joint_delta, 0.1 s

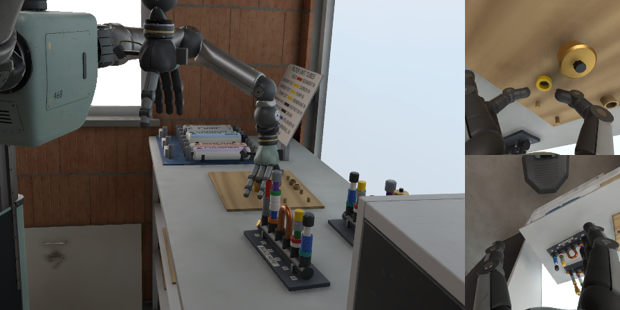R joints 141 25 -103 127 -68 42 104, 361 -66 361, 0 0 -100, 0 100 0, 126, tips 0 -75 145, 23 74 147, 0 74 147, -23 74 147. L joints 98 65 -124 85 -55 8 0, 534 479 31, 11 -9 -99, 37 93 -4, 37, tips 0 28 129, 23 -103 129, 0 -26 131, -23 -101 130. Torso joints 802. Base. Camera 711 -1074 573, -18 95 -27, 98 20 4

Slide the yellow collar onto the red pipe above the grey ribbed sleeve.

L474492501487523498504501t500500500i500501500m500500500r500499499 B500500500
